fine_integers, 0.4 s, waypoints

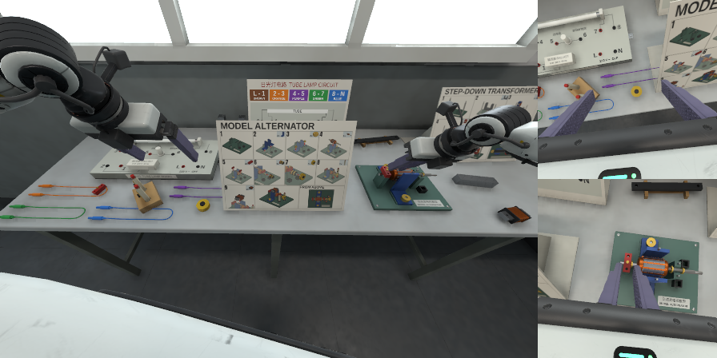R 646 -304 137, 47 11 -88, 19 -98 -2, 22. L 430 342 250, 41 7 -91, 18 -98 0, 128. Base. Head 12 48. Camera 147 17 548, 65 14 -75, 21 -98 0
64595,-30397,13738,-29653,-2753,-7558,2184,42965,34185,24965,-30227,-2681,-6593,12800,0,0,0,2140,8438

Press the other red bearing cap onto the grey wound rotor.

64573,-30418,14945,-29633,-2884,-7488,2184,42870,41313,21399,-29077,-6613,-6340,8800,20,1,-4,2140,8438
